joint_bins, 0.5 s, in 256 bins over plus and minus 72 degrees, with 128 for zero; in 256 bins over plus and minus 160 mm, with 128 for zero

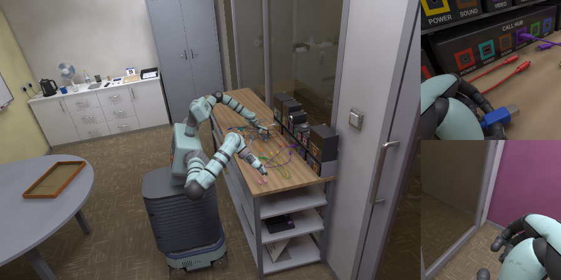R joints 137 129 -82 131 -153 128 -110, 427 -479 243, 52 6 -85, 10 -99 0, 15, tips 14 20 90, 14 59 92, 6 36 62. L joints 132 63 -140 89 -146 -22 -43, 654 173 14, -14 -56 -81, -97 24 0, 4, tips 15 -27 91, 15 -49 93, 5 -37 58. Torso joints 97. Base. Camera 111 -1444 1013, 8 87 -49, 98 -16 -13

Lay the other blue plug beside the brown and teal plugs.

128 128 128 128 128 128 128 49 128 128 128 128 128 128 128 128 128 138 128 120 127 127 120 137 0 128 128 128 128 128 127 128 128 126 128 128 128 128
